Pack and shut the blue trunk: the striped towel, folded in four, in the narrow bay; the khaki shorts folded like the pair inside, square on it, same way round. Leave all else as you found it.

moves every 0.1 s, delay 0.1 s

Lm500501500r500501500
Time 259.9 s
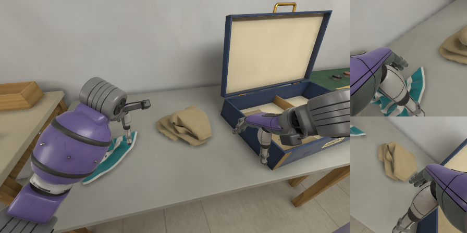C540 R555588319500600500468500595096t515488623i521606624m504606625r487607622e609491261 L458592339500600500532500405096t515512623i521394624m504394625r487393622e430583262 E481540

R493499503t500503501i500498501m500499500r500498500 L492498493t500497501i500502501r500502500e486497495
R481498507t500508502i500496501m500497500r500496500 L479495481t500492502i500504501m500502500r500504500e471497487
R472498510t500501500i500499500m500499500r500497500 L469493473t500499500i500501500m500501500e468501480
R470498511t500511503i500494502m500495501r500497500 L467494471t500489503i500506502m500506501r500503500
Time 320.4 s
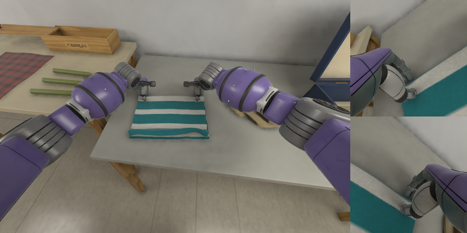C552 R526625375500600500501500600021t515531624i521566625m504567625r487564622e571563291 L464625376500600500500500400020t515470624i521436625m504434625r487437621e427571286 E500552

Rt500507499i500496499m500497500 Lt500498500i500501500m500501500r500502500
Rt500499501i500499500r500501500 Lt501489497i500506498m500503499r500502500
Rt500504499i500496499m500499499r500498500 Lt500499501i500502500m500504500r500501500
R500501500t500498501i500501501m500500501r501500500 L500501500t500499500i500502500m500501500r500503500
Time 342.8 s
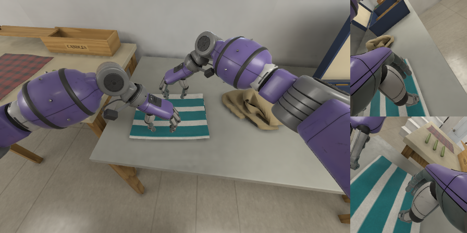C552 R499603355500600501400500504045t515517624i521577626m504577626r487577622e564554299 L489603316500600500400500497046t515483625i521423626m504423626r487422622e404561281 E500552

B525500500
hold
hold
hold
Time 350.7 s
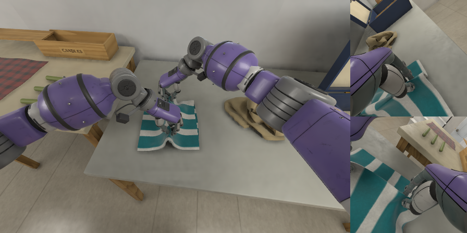C552 R495609356500600500400500500002t518541622i524559626m503558625r488553622e557555297 L495609317500600500400500500003t516459623i522441626m503441625r487447622e409564280 E500552

R500482499 L499482499
R500482499i496479491 L500482499
R500482500t501528486m501490496 L500482499
R500482499 L500482499
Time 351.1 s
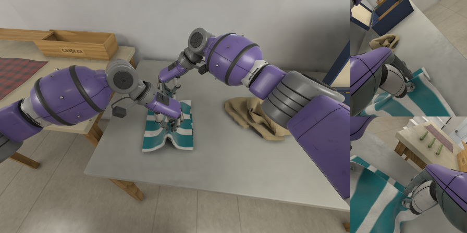C552 R495602356500600500400500500002t519541623i524559626m503557625r488552622e559553298 L495602316500600500400500500003t516459623i522441626m503441625r487447622e408561281 E500552

R500481499r500499500 L500482499
R500482499t501529485 L500482499
R500483499 L500482499
R500482499 L500482499
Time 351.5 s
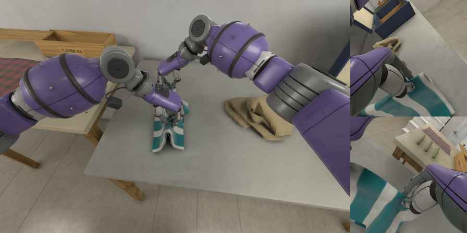C552 R495594355500600500400500500002t519541623i525558626m503557625r488552622e560549298 L495594316500600500400500500003t516459623i522441626m503441625r487447622e408558283 E500552

R500482500 L500483499
R500482500e502488502 L500482500
R500482499 L500482499
R500484499 L500484499
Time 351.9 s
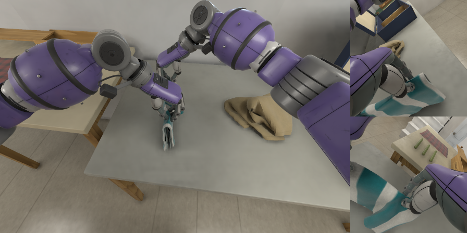C552 R495585355500600500400500500002t519541623i525558626m503557625r488551622e562544299 L495585315500600500400500500003t516459623i522441626m503441625r487447622e408554284 E500552

R500490500m501490495 L500490500
hold
hold
hold
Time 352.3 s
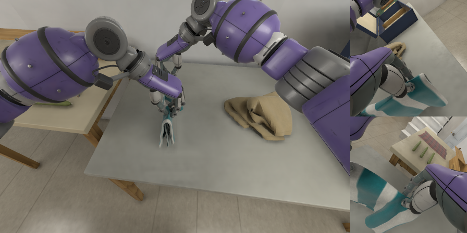C552 R495581355500600500400500500002t519541623i525558626m503557625r488551622e562543300 L494581315500600500400500501003t516459623i522441626m503441625r487447622e408553285 E500552

hold
hold
hold
hold
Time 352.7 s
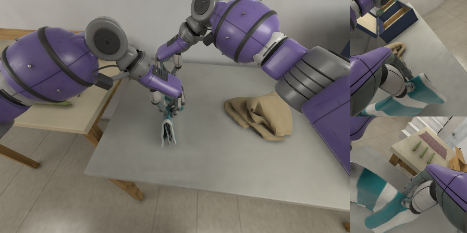C552 R495581355500600500400500500002t519541623i525558626m503556625r488551622e562543300 L495581315500600500400500501003t516459623i522441626m503441625r487447622e408553285 E500552

hold
hold
hold
hold
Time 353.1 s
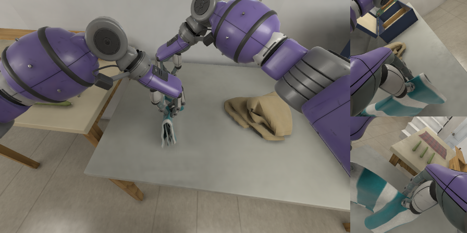C552 R495581355500600500400500500002t519541623i525558626m503556625r488551622e562543300 L495581315500600500400500501003t516459623i522441626m503441625r487447622e408553285 E500552

hold
hold
hold
hold
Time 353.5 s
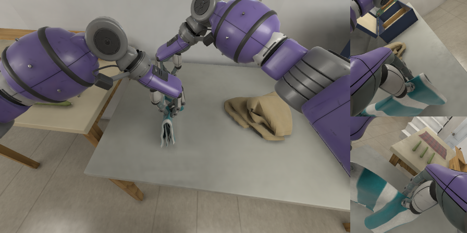C552 R495581355500600500400500500002t519541623i525558626m503556625r488551622e562543300 L495581315500600500400500501003t516459623i522441626m503441625r487447622e408553285 E500552

hold
hold
hold
hold
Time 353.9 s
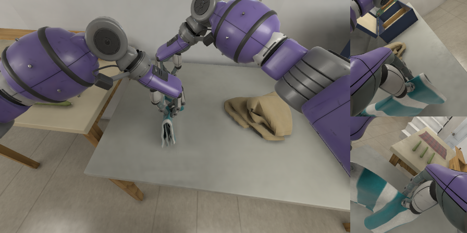C552 R495581355500600500400500500002t519541623i525558626m503556625r488551622e562543300 L495581315500600500400500501003t516459623i522441626m503441625r487447622e408553285 E500552

hold
hold
hold
hold
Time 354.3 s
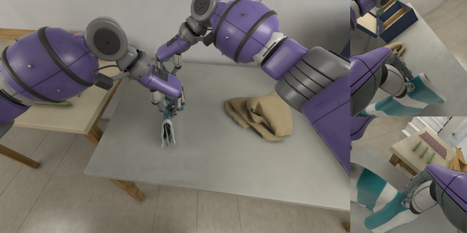C552 R495581355500600500400500500002t519541623i525558626m503556625r488551622e562543300 L495581315500600500400500501003t516459623i522441626m503441625r487447622e408553285 E500552

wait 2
R500490497 L500489497
R500480494 L500478494
R501475493 L500474492
R500476493 L500475492e499485504
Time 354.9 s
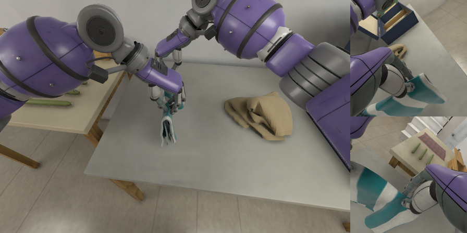C552 R495576353501600500400501500002t519541623i525558626m503556625r488551622e563542300 L495575314500600500400500500003t516459623i522441626m503441626r487447622e408551286 E500552

R499476494 L500474494
R500476494 L500474494
R500476493 L500475493
R500476493 L500475493
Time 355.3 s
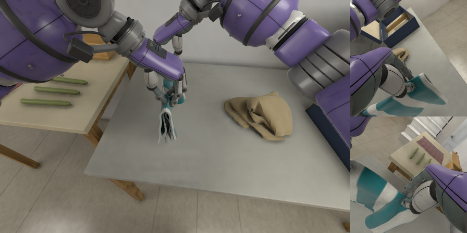C552 R495564350501600500400501500001t519541623i525558626m503556625r488551622e565536300 L494563310500600500400500500003t516459623i522441626m503441626r487447622e408544288 E500552

R500476494 L500474493
R500477494e502486500 L500475493
R500476493e502486500 L501474493
R500478493e501488500 L501476494
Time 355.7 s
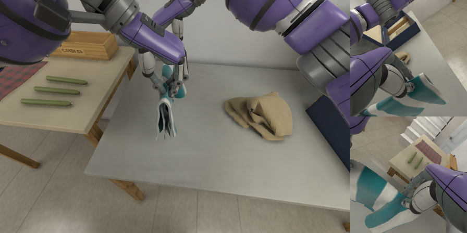C552 R495555347500600500400500500001t519541623i525558626m503556625r488551622e565532300 L494553308500600500400500500003t516459623i522441626m503441625r487447622e409540289 E500552

R500486496e500493500 L500485496
Re501497499
hold
hold
